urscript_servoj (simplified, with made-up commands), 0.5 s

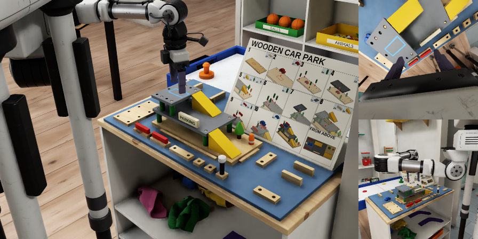R joints -16 94 84 121 -96 -92 -43, 533 -292 198, 0 -1 -100, -89 -46 0, 77. Torso joints 672. Base. Camera -668 -538 757, 85 18 -49, 18 -98 -4
servoj([-0.2812, 1.6404, 1.4745, 2.1167, -1.6772, -1.6095, -0.7492])
rq_move(76)
set_torso([0.672])
set_base([0.000, 0.000, 0.0000])

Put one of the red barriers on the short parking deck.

servoj([-0.3730, 1.6612, 1.4799, 2.2923, -1.7006, -1.5747, -1.2031])
